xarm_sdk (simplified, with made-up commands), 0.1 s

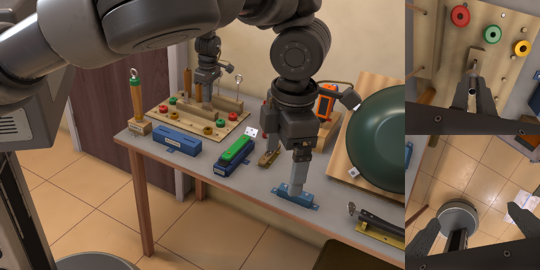R 543 -325 369, 0 0 -100, 0 -100 0, 110. L 535 433 87, 0 0 -100, -67 -74 0, 12. Base. Camera 337 -793 771, 12 81 -57, 99 -14 0
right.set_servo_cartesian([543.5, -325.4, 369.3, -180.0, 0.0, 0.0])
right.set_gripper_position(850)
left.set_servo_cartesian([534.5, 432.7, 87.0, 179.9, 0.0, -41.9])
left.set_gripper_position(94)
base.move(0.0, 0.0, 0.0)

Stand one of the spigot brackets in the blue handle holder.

right.set_servo_cartesian([543.4, -325.5, 369.2, -180.0, -0.1, 0.0])
left.set_servo_cartesian([529.9, 423.6, 114.8, 179.9, 0.0, -41.9])
left.set_gripper_position(55)
base.move(-0.3, 0.0, 0.0)
